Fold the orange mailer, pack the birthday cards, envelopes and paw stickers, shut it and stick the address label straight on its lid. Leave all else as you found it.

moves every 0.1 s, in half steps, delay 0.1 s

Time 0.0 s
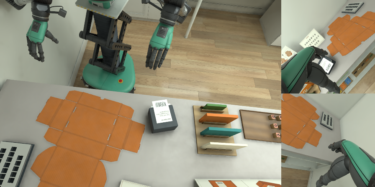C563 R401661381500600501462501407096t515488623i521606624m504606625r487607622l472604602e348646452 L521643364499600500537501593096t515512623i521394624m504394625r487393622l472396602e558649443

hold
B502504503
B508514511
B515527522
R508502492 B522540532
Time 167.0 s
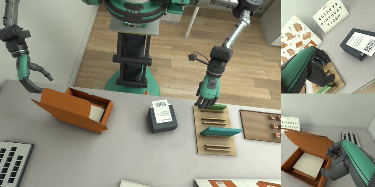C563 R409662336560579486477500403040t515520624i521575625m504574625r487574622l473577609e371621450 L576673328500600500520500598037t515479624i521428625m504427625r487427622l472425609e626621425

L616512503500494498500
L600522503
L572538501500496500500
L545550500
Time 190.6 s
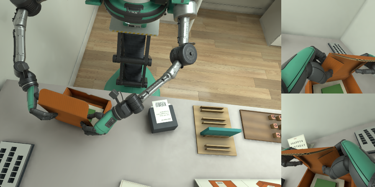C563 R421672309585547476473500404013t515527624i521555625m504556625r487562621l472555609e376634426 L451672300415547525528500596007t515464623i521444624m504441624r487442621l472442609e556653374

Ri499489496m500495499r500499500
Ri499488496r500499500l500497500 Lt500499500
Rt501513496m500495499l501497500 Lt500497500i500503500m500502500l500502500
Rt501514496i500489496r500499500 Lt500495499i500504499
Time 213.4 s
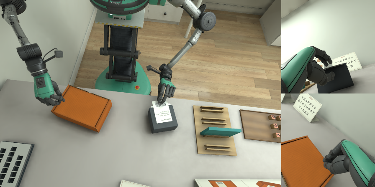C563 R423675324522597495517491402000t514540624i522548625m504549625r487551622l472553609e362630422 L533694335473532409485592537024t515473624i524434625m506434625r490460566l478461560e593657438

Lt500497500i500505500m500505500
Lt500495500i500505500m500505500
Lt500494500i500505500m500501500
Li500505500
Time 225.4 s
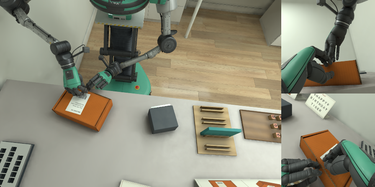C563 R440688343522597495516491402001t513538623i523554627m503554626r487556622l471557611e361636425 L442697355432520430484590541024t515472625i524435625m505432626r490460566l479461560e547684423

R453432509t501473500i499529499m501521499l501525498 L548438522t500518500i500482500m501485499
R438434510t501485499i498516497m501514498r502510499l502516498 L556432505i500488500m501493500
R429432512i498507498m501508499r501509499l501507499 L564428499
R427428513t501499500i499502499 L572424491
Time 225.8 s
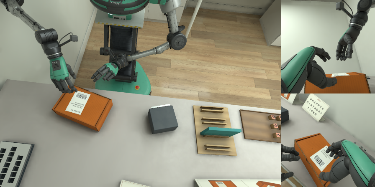C563 R430673345522597495516491402061t514508624i523585627m504582626r487580623l472587610e356630432 L453684359432520430484590541061t515491625i524416625m506414625r490460566l479461560e560681426

R433432513i499500499l500501499 L576424485
R457454508l500502499 L579424478e575444497
R483482502t501501501 L573428476
Rl500503499 L547454483
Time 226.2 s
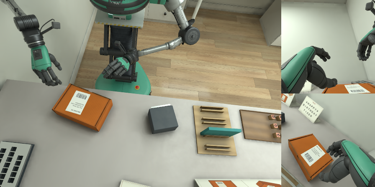C563 R419662347522597495516491402064t515507624i521586626m504585625r488586622l473586610e352625441 L469668356432520430484590541063t515492625i524415625m507414626r490460566l479461560e576672427

Rt500501500 L518482492
hold
Rl499503499
hold
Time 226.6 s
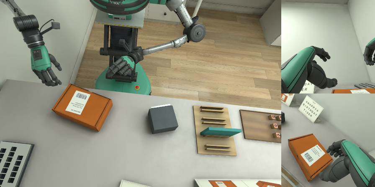C563 R419662347522597495516492402062t515508624i521586626m504585625r488586622l473587610e352625441 L473664354431520430484590541063t515492625i524415625m507414626r490460566l479461560e581667427

hold
L502502500
L502502500
hold
hold
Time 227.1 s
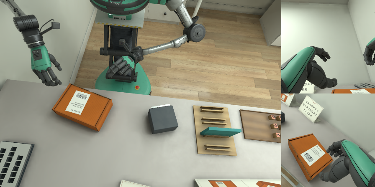C563 R419662347522597495516492402062t515508624i521586626m504585625r488586622l473587610e352625441 L473665354431520430484590541063t515492625i524415625m507414626r490460566l479461560e581667427

hold
hold
hold
hold
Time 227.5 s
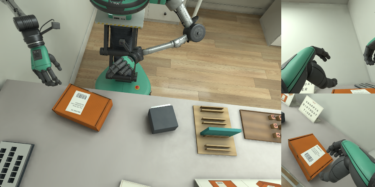C563 R419662347522597495516492402062t515508624i521586626m504585625r488586622l473587610e352625441 L473665354432520430484590541063t515492625i524415625m507414626r490460566l479461560e581667427

hold
hold
hold
hold
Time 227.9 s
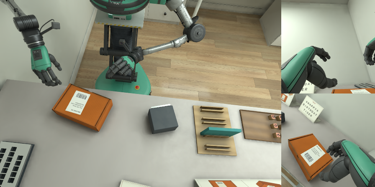C563 R419662347522597495516492402062t515508624i521586626m504585625r488586622l473587610e352625441 L473665354432520430484590541063t515492625i524415625m507414626r490460566l479461560e581667427

done
